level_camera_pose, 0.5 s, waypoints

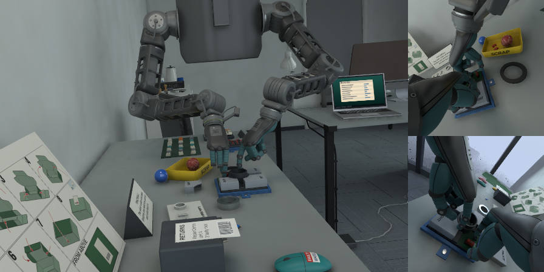R 30 349 1112, 0 100 -1, 6 -1 -100, 19, tips 15 22 125, 15 68 126, 6 43 74, -10 41 66. L 143 335 1115, 19 98 6, 93 -20 30, 0, tips 32 -78 95, 29 -110 121, 5 -40 64, -10 -38 59. Base. Camera 391, -2 21 98, 100 8 0
R508587528500600499506499400019t500500500i500500500m500500500r500500500 L536584529519598506593480530000t500500500i500500500m500500500r500500500 B500500500

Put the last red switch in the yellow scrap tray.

R508590529499600500506500400009t500509500i500498499m500501500r500500499 L537587530523597507592475530000i498502501
